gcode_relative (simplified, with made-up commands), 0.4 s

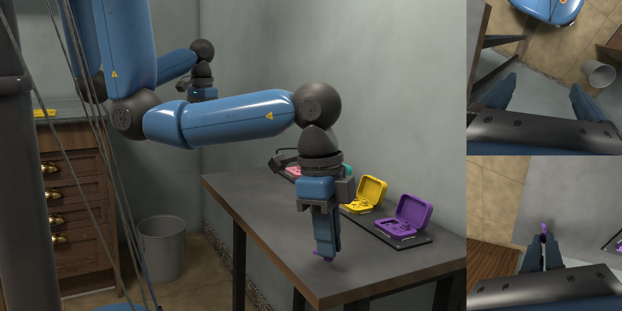R 307 -522 42, 8 -16 -98, 91 42 0, 11. L 400 135 95, 0 0 -100, -19 98 0, 94. Base. Camera -98 -914 358, 48 83 -29, 87 -50 1

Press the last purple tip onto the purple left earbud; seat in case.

T1 G91 G1 X77.0 Y18.1 Z9.3 A-0.1 B0.1 C23.0 S0.0
